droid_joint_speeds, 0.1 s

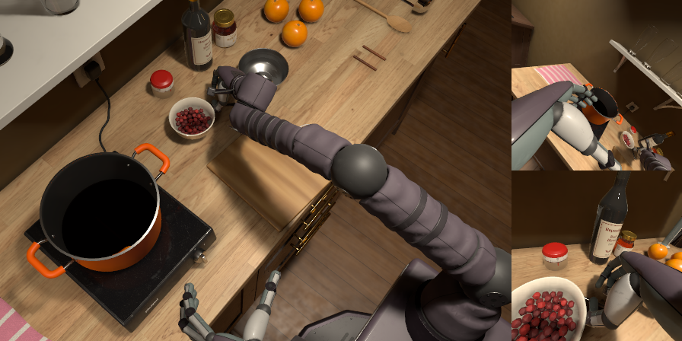R joints -26 64 -44 74 -10 9 70, 839 -248 38, 32 24 -92, 71 -70 7, 8, tips 16 25 121, 16 60 123, 7 35 80, -9 32 70, -22 32 63. L joints 22 -51 30 138 20 23 65, 405 174 406, 64 -67 -38, -66 -73 16, 114, tips 15 24 137, 21 -109 141, 4 -109 141, -13 -110 136, -28 -111 118. Torso joints 535. Camera 272 324 1190, 26 -37 -89, -78 -63 3

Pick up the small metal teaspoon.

[0.02, 0.08, -0.01, -0.01, 0.03, -0.06, 0.02, 0.93, 0.000, 0.000, 0.000, 0.000, 0.000, 0.000, 0.000, 0.000, 0.000, 0.000, 0.000, 0.000, 0.000, 0.000, 0.000, 0.00, 0.00, 0.00, 0.00, 0.00, 0.00, 0.00, 0.00, 0.000, 0.000, 0.000, 0.000, 0.000, 0.000, 0.000, 0.000, 0.000, 0.000, 0.000, 0.000, 0.000, 0.000, 0.000, 0.000]
